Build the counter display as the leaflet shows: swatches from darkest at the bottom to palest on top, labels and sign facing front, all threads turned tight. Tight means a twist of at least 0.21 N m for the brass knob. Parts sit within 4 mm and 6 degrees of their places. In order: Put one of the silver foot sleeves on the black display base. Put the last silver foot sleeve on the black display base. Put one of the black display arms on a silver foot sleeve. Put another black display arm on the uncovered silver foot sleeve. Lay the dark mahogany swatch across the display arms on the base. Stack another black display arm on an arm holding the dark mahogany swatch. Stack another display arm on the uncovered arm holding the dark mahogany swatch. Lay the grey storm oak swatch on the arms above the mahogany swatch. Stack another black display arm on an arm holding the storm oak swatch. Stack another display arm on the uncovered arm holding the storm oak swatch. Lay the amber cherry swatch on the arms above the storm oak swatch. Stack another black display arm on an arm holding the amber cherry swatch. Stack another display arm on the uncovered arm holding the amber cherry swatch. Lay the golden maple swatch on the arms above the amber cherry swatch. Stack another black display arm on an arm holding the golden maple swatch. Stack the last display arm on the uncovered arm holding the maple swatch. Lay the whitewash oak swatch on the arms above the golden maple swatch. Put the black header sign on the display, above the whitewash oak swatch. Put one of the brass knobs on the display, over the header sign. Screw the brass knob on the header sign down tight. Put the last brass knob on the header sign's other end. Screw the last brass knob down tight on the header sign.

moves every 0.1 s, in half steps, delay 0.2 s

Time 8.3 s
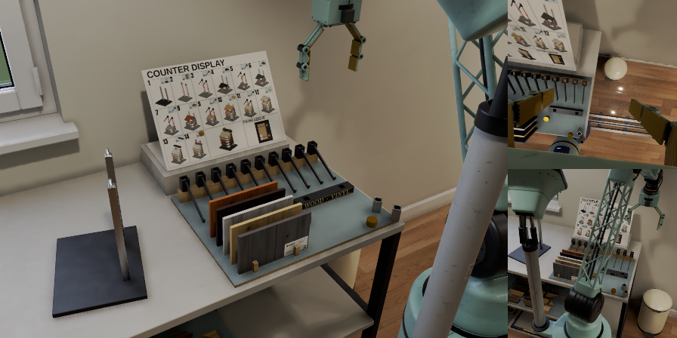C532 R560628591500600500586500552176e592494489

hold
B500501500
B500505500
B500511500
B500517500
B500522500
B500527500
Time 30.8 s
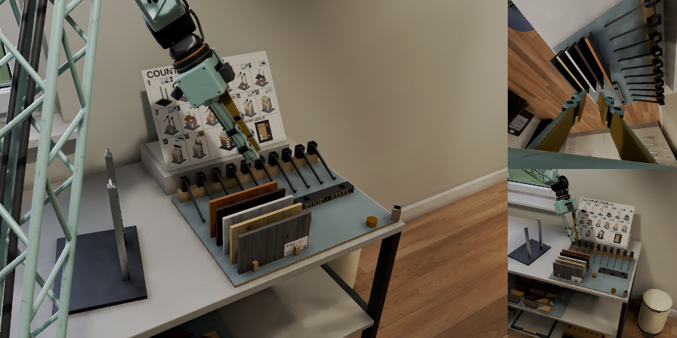C532 R504641495552586494510501600031e449503402

R609544527501506498500
R607544525502506497500
R607544525502506497500
R609542527504506498500
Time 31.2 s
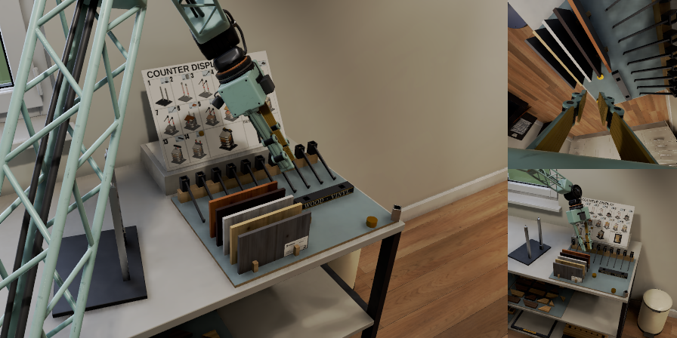C532 R526649500550586491516501599031e462511411

R610544528504506498500
R609544527502506497500
R608544524502504497500
R610544525502504497500
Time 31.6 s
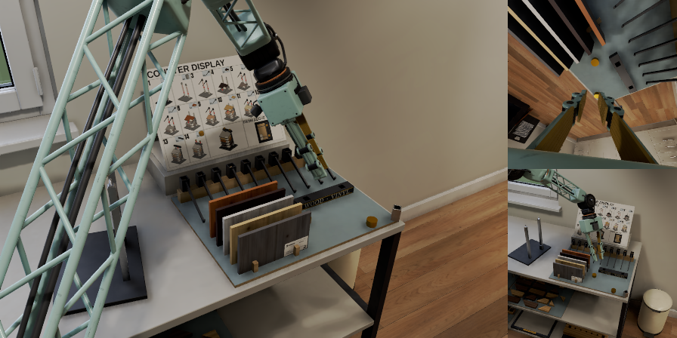C532 R548658505549587489521501598031e475522420

R608546524504504498500
R607550525504504498500
R607550523502504497500
R599550519502504497500
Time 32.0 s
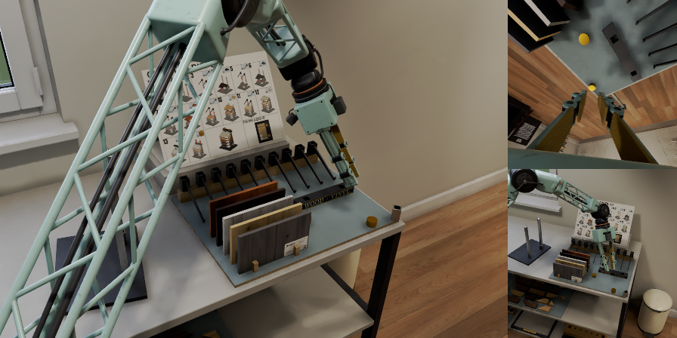C532 R570667510547587486526501597031e489535427

R589550516
R569544509504500495500
R548540504504500495500
R527528501
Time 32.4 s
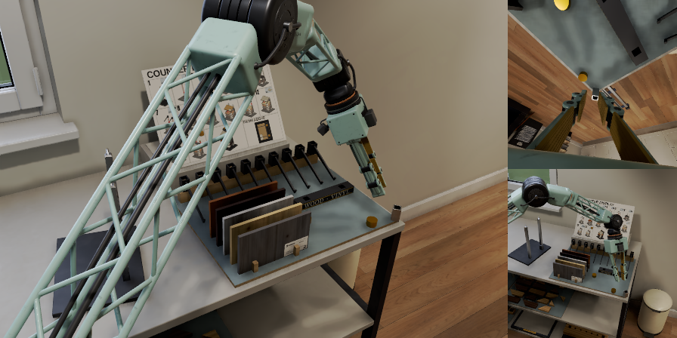C532 R590677513546587484530502596031e502550433

R516520500
hold
hold
hold
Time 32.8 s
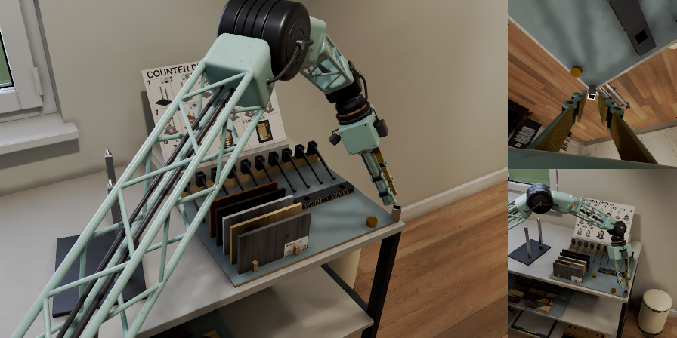C532 R597683514547587485530500595031e506556434

R510516497
R518530494
R523542493
R521538493
